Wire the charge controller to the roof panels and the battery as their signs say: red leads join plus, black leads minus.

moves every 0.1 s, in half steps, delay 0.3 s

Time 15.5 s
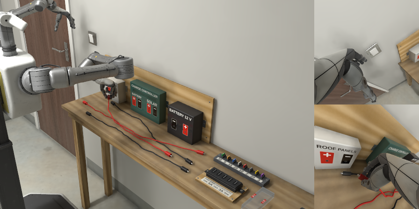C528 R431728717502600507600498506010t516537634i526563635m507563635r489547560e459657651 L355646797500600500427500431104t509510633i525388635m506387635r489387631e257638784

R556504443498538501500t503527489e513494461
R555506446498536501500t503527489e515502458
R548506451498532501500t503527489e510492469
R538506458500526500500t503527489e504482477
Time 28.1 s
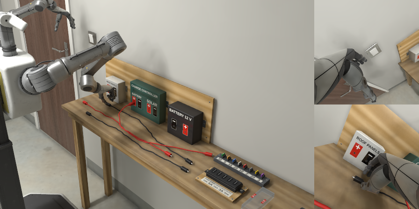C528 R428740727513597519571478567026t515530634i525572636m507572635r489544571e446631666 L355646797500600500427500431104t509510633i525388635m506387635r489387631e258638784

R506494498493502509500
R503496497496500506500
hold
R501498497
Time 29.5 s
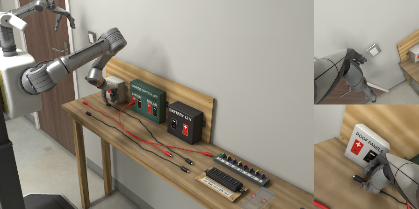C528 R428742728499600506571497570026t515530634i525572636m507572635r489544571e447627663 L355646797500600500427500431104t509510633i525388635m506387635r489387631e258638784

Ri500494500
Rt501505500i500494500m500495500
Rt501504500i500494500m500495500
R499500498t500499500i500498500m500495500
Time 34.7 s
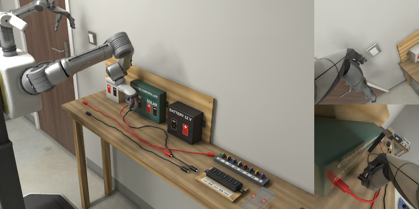C528 R467732692502600503577500436009t517538634i525563636m506563635r489546560e457627643 L355646797500600500427500431104t509510633i525388635m506387635r489387631e258638784

R515500512502502499500t500526489
R512500510t500526489
R512498509t499526489
R508498505t499526489
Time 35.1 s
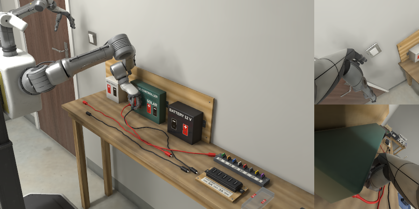C528 R469733695502600503574500433009t517538634i525563636m506563635r489546560e457628645 L355646797500600500427500431104t509510633i525388635m506387635r489387631e257638784

R505498502t499526489
Rt499526490
Rt499526490
Rt499526489
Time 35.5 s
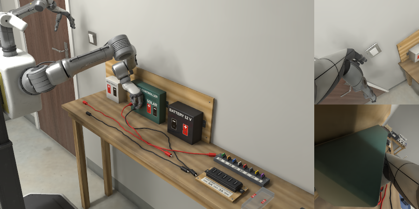C528 R471733697502600502574500432008t517538634i525563636m506563635r489546560e457629646 L354646796500600500427500431104t509510633i525388635m506387635r489387631e257638784

R505498502t500534483i497480491m500486493
R510498509t504547471i496472486m499479488
R516498513t504548471i496472486
R519498517t504548470i496470485m498478488
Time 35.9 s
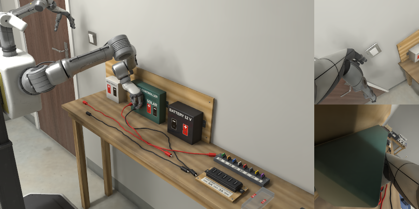C528 R472733697502600502574500432008t517538634i525563636m506563635r489546560e457630646 L354646796500600500427500431104t509510633i525388635m506387635r489387631e258638784

R519500518t507549469i496472486m498477486
R516502513t508549469
R512502510t508549469m499478487
R504502501t508549469
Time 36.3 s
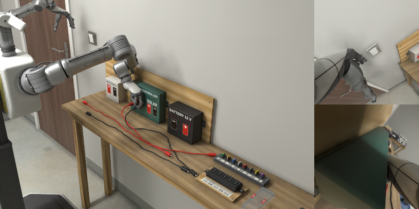C528 R473732698502600502573500432007t517539634i524562635m507561634r489546560e456630647 L354646796500600500427500431104t509510633i525388635m506387635r489387631e258638784

R496502495t508549469
R495502493t508549469
Rt507549469
Rt507549469i495472486
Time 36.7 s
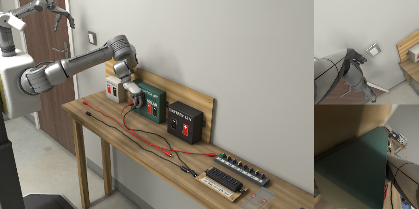C528 R473732698502600503573500432006t517539634i525562635m506561634r489546560e457630647 L354646796500600500427500431104t509510633i525388635m506387635r489387631e258639784

Rt507548469
Rt507548469
Rt507548469
R499502498t507548470m499477486
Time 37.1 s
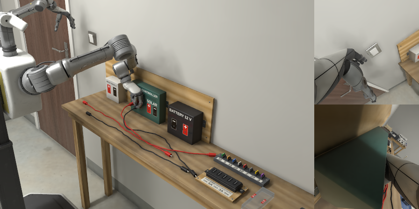C528 R472732698502600503574500432006t517539634i525562636m506561634r489546560e457629646 L355646797500600500427500431104t509510633i525388635m506387635r489387631e258638784

R508502504t507548470e497506514
R512502510500500500500t507548470
R512502510t507548469m499478486
R511504507t507549469
R504504501t507549469
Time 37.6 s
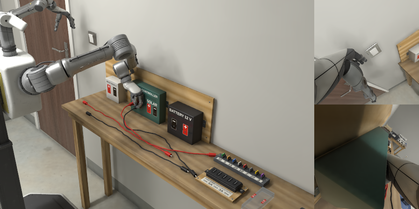C528 R473732698502600502573500432006t517539634i525562635m506561634r489546560e456629647 L354646796500600500427500431104t509510633i525388635m506387635r489387631e257638784

R499504496t504535483i497481492m499485492
R498504494t501509497i499495498m500496498
Rt500499500i501500500m501500500
Ri501500500m501501500
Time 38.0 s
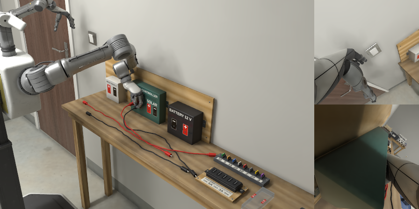C528 R473732698502600503573500432006t517539634i524562636m506561634r489546560e456630647 L354646796500600500427500431104t509510633i525388635m506387635r489387631e258638784

R499502496t500500499i500501500m500501500
Rm500501500
Rt500498500i500503500m500504500
Rt499494500i500507499m500509500r500498504
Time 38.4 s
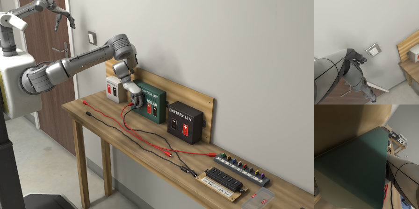C528 R473732698503600503574500432011t516536634i525564636m506562634r489546560e456629647 L354646797500600500427500431104t509510633i525388635m506387635r489387631e258638784

R498496494t499492501i501509499m500510501r500497507
R495482491t499495501i501506500m500505501r500497507
R488468490500498500500t500499500i501501500r500499506
R472460489500490500500t500501500m500499500r500500504
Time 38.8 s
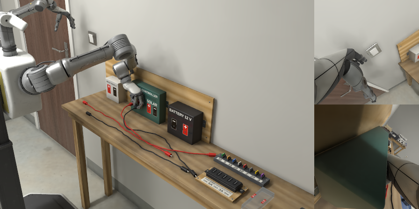C528 R472733698502600503574500432021t516532634i524569635m506569634r489545563e456629647 L355646797500600500427500431104t509510633i525388635m506387635r489387631e257638784

R460462489500480500500
R448476491500470500500i500499500
R444490493500466500500r500500501
R442496493500464500500
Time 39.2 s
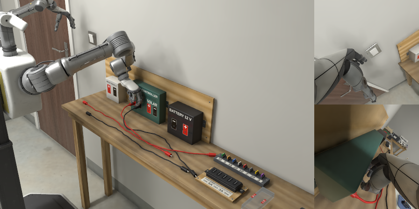C528 R467725696502600503579500438026t515529634i526572635m506572635r489543570e455623644 L355646796500600500427500431104t509510633i525388635m506387635r489387631e257638784

R440498494500464500500
R441498496500464500500
R441496496500464500500e486482514
R442498493502464499500
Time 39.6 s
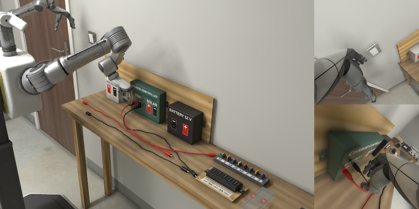C528 R456724696502600504591500458026t515529634i526571635m506572635r489543571e454619643 L355646797500600500427500431104t509510633i525388635m506387635r489387631e257638784

R442498493502464499500
R442500493500464500500
R440500494500464500500
R440500494500464500500
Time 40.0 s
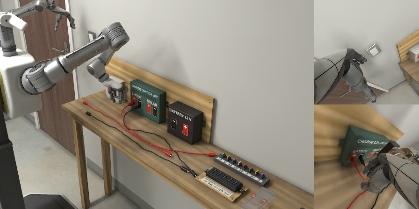C528 R443724695502600505599499484026t515529634i526571635m506572635r489543571e451615645 L354646797500600500427500431104t509510633i525388635m506387635r489387631e257638784

R442500493500464500500
R442502493502464499500
R442502493502464499500
R443502495500464500500e481496528
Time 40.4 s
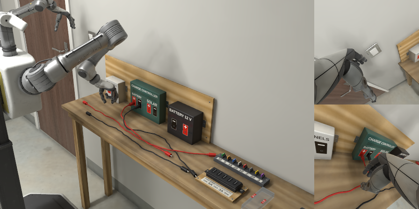C528 R431724695501600505599498512026t515529634i526571635m506572635r489543571e449613649 L355646797500600500427500431104t509510633i525388635m506387635r489387631e258638784

R443504495500464500500
R440504494502464499500
R443506495502464499500
R445514496500464500500
